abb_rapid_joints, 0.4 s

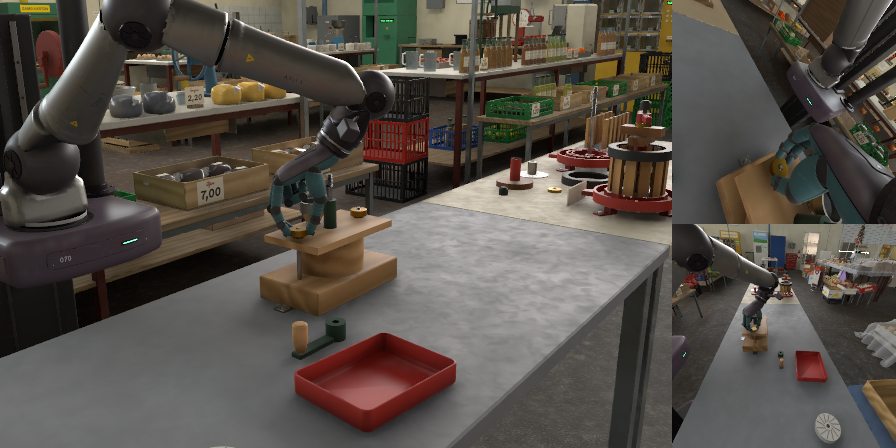R joints -6 50 48 76 -25 105 -160, 427 225 129, 0 0 -100, -81 -58 0, 20, tips 15 29 124, 24 65 125, 5 63 126, -10 43 56, -22 42 51. Torso joints 597. Base. Camera 1155 -554 446, -62 74 -28, 77 64 -1
MoveAbsJ [-5.8,50.0,48.3,76.4,-24.7,104.6,-159.9], vmax, fine, tool0;
g_MoveTo 19.8;
Set_thumb [15.2,29.0,124.4];
Set_index [24.0,64.8,125.0];
Set_middle [5.2,62.7,125.6];
Set_ring [-10.4,43.0,56.1];
Set_little [-22.0,41.6,50.9];
Set_torso [597.2];
Set_base [0.0,0.0,0.0];

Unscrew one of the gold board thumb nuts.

MoveAbsJ [-4.9,49.9,47.7,75.7,-21.4,103.8,-155.5], vmax, fine, tool0;
g_MoveTo 23.1;
Set_thumb [15.1,26.6,124.4];
Set_index [24.0,66.9,125.0];
Set_middle [5.1,65.0,125.4];
Set_ring [-10.7,42.5,55.7];
Set_little [-21.6,41.6,50.9];
Set_base [0.0,-0.1,0.0];
